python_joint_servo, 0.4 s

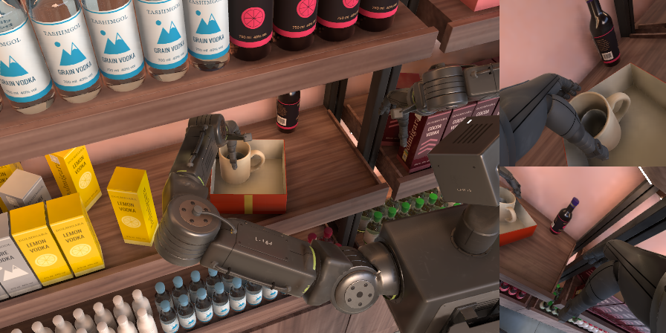R joints 161 19 -106 114 118 -75 87, 348 12 272, 0 0 -100, 100 0 0, 81, tips 13 -10 103, 18 89 104, 3 90 105, -11 90 102, -24 88 86. L joints -29 117 25 103 122 -38 5, 528 313 97, -4 -22 -98, -96 29 -3, 81, tips 13 15 101, 17 -94 102, 3 -93 103, -11 -94 100, -24 -91 84. Torso joints 859. Camera -334 500 1034, 64 -17 -75, -25 -97 0
right.servo_j([2.804, 0.336, -1.847, 1.992, 2.063, -1.308, 1.511])
right.gripper.move(0.081)
right.move_thumb(0.013, -0.010, 0.103)
right.move_index(0.018, 0.089, 0.104)
right.move_middle(0.003, 0.090, 0.105)
right.move_ring(-0.011, 0.090, 0.102)
right.move_little(-0.024, 0.088, 0.086)
left.servo_j([-0.508, 2.050, 0.429, 1.792, 2.123, -0.671, 0.087])
left.gripper.move(0.081)
left.move_thumb(0.013, 0.015, 0.101)
left.move_index(0.017, -0.094, 0.102)
left.move_middle(0.003, -0.093, 0.103)
left.move_ring(-0.011, -0.094, 0.100)
left.move_little(-0.024, -0.091, 0.084)
torso.move(0.859)

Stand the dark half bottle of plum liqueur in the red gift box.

right.servo_j([2.794, 0.319, -1.882, 1.998, 2.011, -1.261, 1.599])
left.servo_j([-0.484, 2.048, 0.444, 1.771, 2.143, -0.718, 0.074])
left.move_little(-0.024, -0.092, 0.083)
